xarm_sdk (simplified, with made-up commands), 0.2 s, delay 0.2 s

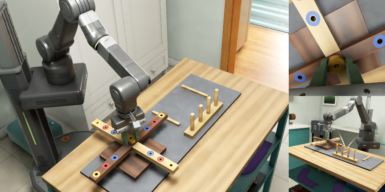R 408 -537 103, 0 0 -100, -90 -44 0, 32. Camera 485 -1423 1013, -1 78 -63, 100 -4 -8
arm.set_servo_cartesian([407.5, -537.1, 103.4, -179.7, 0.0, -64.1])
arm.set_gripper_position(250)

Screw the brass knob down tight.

arm.set_servo_cartesian([406.9, -537.1, 103.3, -179.8, 0.1, -93.2])
arm.set_gripper_position(9)
